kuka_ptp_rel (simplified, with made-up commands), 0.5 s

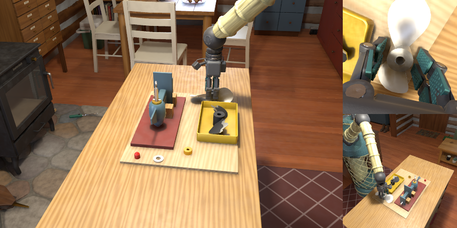R joints 133 18 -36 89 22 -45 -42, 680 -684 56, 0 1 -100, -19 -98 -1, 57. Torso joints 598. Camera 1005 481 720, -11 -83 -54, -99 14 -2

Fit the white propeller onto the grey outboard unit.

PTP_REL {A1 -0.08, A2 0.07, A3 0.04, A4 -0.13, A5 -0.05, A6 -0.11, A7 0.05}
GRIP(0.0)
